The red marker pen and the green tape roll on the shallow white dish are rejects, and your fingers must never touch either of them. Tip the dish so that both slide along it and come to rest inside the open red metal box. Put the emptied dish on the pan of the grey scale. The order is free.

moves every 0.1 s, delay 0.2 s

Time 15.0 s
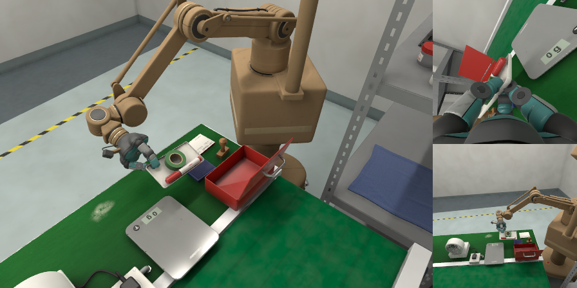C543 R458667400580532449473595518001t500486620i507504619m492505619e486596484

R540498482497492501500i479489479m522488477
R538497494495496503500t500522482i479489478m523488476
R537496508493500506500t500522481i478489477m524487475
R537495517492502509500t500523481i478488477m524487474
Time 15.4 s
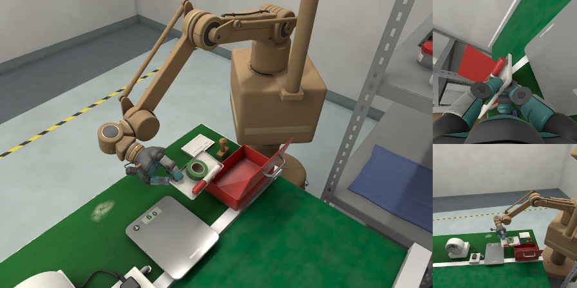C543 R476667389586531459470595510000t500486620i507504619m492505619e492598475

R537495523492504510500t500523480i477488476m525487473
R535496524493505510500t500524479i477488475m525486472
R529496521496505510500t500524478i476488474m526486471
R523496517499505511500i476487473m526486470
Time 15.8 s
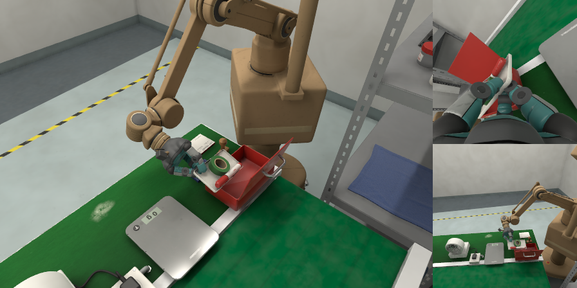C543 R491666396579537452458591501000t500486620i507504619m492505619e499580476

R516497513502506511500t500525477i475487472m527486469
R511498510504506511500t500525476i475487471
R509498508505506512500i475487472m526486469
R510498507505507512500i475487472m526486469
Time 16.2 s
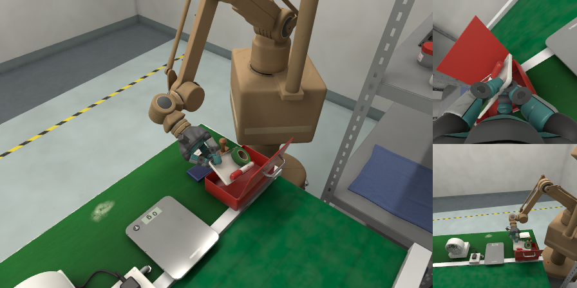C543 R500665403568549445444583504000t500486620i507504618m492505619e506566480

R510498506505507512500i475487472m526486469
R509498505506507512500t500526476i475488472m526486469
R509497502508508512500i476488472m526486469
R508495501509509512500i476488473m526486469
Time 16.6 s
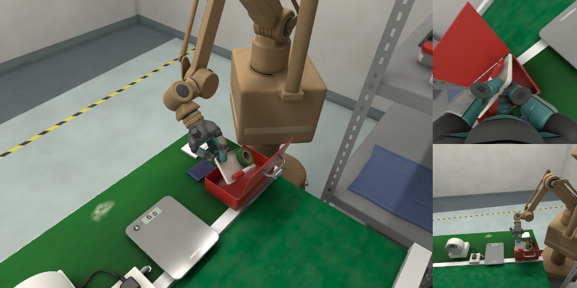C543 R504664406553564443432571516000t500487619i507504618m492505619e514556484

R508495500509509511500i476488473
R508495500509509511500i475488472m526486469
R508495498509509511500i475488472m526486469
R507496498509508512500i475488473m526486470
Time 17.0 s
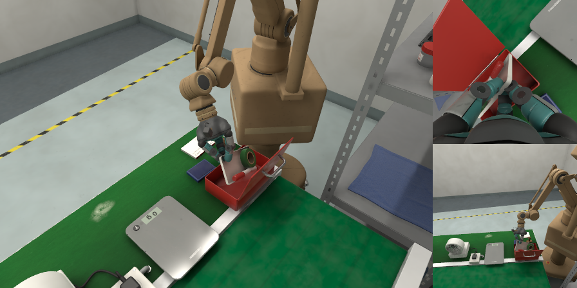C543 R508663406534578447424556534000t500487620i507504619m492505619e524547488

R505496500510508512500t500526475i476488473m526486469
R502496502510509511500i475488473m526486470
R498496504509509511500i476488473m526486470
R495497506509508511500i476488474m526486470
